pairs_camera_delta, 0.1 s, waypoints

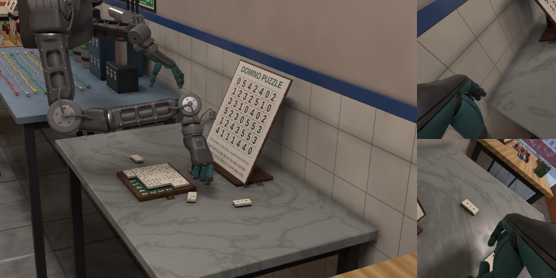R -23 123 1750, -11 88 47, 40 47 -79, 18, tips 17 24 106, 17 70 108, 6 43 74, -10 40 66. L -170 -217 2372, -2 94 34, -100 -4 5, 96, tips 15 12 123, 21 -106 124, 4 -106 125, -13 -107 122. Camera 755, 2 -94 -34

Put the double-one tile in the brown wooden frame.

R: position x=+51 y=+11 z=-28 rotation rx=-4.3 ry=+3.8 rz=-1.1 grip=-1 thumb thumb_x=+0 thumb_y=+0 thumb_z=+0 index index_x=+0 index_y=-1 index_z=+0 middle middle_x=+0 middle_y=+0 middle_z=+1 ring ring_x=+0 ring_y=+0 ring_z=+0 | L: position x=+0 y=+0 z=+0 rotation rx=+0.0 ry=-0.2 rz=+0.0
